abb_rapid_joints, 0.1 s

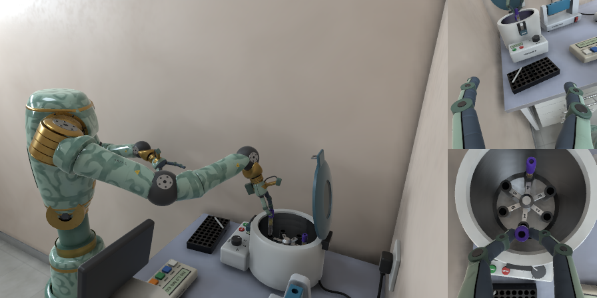R joints 64 23 -42 58 26 -87 142, 574 -241 175, 35 -26 -90, -57 -82 2, 10, tips 0 -11 96, 0 10 97. L joints -2 46 -21 135 -128 35 -120, 336 70 187, 58 -73 -36, -81 -50 -30, 83, tips 0 50 96, 0 -49 97. Torso joints 401. Camera 224 -935 628, 27 91 -33, 96 -28 1
T_ROB_R: MoveAbsJ [64.3,23.1,-41.8,58.4,26.4,-86.6,142.2], vmax, fine, tool0;
T_ROB_R: g_MoveTo 9.8;
T_ROB_R: Set_thumb [0.0,-11.0,96.4];
T_ROB_R: Set_index [0.0,9.7,96.9];
T_ROB_L: MoveAbsJ [-1.7,46.0,-20.7,134.5,-127.8,35.3,-120.4], vmax, fine, tool0;
T_ROB_L: g_MoveTo 83.2;
T_ROB_L: Set_thumb [0.0,49.7,96.4];
T_ROB_L: Set_index [0.0,-49.4,96.7];
Set_torso [400.6];

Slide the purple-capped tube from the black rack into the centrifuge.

T_ROB_R: MoveAbsJ [63.3,22.7,-41.9,57.2,25.9,-84.7,142.2], vmax, fine, tool0;
T_ROB_R: g_MoveTo 0.0;
T_ROB_R: Set_thumb [0.0,-0.6,92.4];
T_ROB_R: Set_index [0.0,-4.1,90.0];
